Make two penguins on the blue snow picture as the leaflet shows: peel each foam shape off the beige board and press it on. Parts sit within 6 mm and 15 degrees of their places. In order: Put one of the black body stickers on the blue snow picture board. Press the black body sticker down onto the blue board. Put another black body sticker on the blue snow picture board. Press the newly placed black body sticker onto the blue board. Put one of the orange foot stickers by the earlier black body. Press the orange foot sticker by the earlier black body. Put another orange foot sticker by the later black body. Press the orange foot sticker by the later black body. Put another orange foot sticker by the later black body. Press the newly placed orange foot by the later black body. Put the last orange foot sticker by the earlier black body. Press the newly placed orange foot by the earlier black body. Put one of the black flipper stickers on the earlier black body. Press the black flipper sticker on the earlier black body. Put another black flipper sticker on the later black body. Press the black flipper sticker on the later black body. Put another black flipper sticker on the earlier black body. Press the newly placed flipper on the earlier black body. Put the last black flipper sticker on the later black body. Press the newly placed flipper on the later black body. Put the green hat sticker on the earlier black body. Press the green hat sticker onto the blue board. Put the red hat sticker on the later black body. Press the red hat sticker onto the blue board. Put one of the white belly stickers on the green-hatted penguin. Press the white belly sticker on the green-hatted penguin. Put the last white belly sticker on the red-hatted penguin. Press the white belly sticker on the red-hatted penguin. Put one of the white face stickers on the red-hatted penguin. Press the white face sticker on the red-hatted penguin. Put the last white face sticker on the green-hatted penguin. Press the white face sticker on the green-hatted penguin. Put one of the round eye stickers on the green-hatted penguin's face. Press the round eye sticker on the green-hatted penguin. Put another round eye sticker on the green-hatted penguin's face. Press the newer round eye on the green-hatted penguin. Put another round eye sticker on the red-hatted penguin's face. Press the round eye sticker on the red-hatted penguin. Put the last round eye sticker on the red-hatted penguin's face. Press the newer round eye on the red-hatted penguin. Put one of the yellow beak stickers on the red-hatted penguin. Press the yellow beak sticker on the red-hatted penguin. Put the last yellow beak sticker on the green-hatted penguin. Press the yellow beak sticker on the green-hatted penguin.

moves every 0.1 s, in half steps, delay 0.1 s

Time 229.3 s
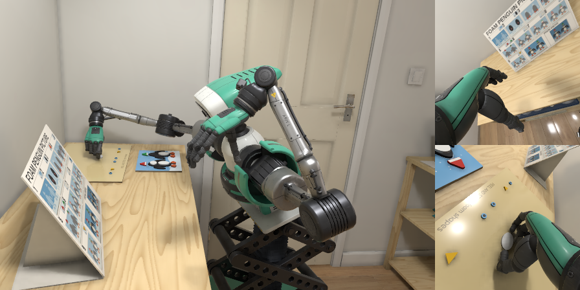C517 R378639628500600499521499402027t516518607i516576608m507543574r490540566l479539559e450603645 L502573456500600500595500531096t515512623i521394624m504394625r487393622l472396602e565590429

Rt500503500i500497500
Rt501509500i501491500
Rt500504500i500499499
Rt500502499i501498498m500500499r500500499l500500499
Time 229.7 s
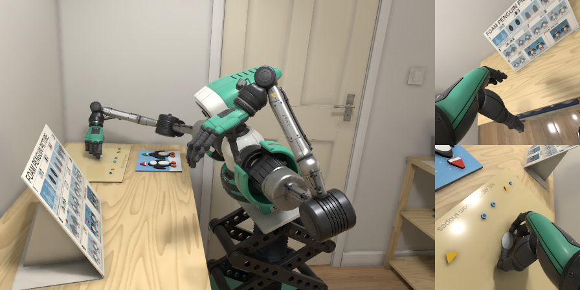C517 R378639627500600499521499402020t517522607i516572608m507543574r490540566l479539559e450603645 L502573456500600500595500531096t515512623i521394624m504394625r487393622l472396602e565590429

Ri501498498m500500497r500500497l501500497
Rt500502499i500497499
Rt500503499i500496499m500500497r500500497l501501497
Rm500500497r500500497l501500497
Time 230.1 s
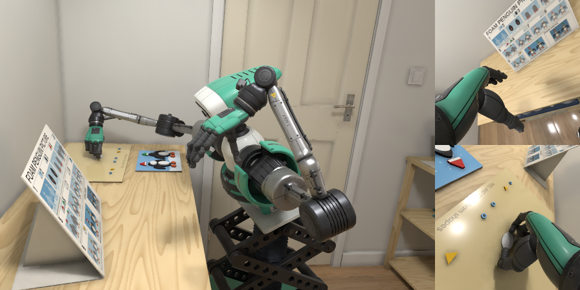C517 R378639628500600499521499402020t517523606i517572607m507543571r490540562l479539556e450603645 L502573456500600500595500531096t515512623i521394624m504394625r487393622l472396602e565590429

R500496500t500502500i500497500m500500497l500500498
R500492500t500501500i500498500m500500497r500501498l500501498
R501490498l500501499
R500490500t500502500i500498500l500501500
